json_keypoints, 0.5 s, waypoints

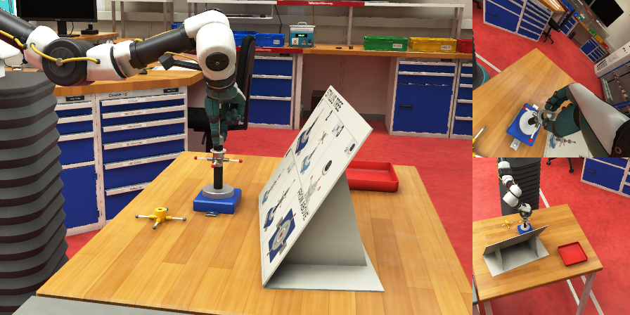R 599 -260 156, 0 0 -100, 16 99 0, 18, tips 15 30 125, 24 62 126, 6 63 126, -10 40 66, -22 39 59. Base. Camera 619 -1398 437, 2 96 -28, 100 -1 2
{"arm": {"points": [599.2, -260.0, 275.9, 596.2, -278.5, 155.9, 602.4, -241.3, 156.0], "thumb": [15.3, 29.7, 124.6], "index": [24.2, 61.6, 125.7], "middle": [6.4, 63.4, 125.7], "ring": [-9.6, 40.1, 65.6], "little": [-21.6, 39.3, 59.3]}, "base": [0.0, 0.0, 0.000]}

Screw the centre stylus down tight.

{"arm": {"points": [599.7, -258.1, 275.1, 590.7, -264.6, 155.2, 607.1, -253.1, 155.0], "thumb": [17.7, 50.1, 117.9], "index": [22.6, 51.8, 121.8], "middle": [6.0, 53.5, 120.8], "ring": [-9.5, 40.1, 60.9], "little": [-20.4, 39.3, 56.0]}, "base": [0.0, 0.2, 0.000]}
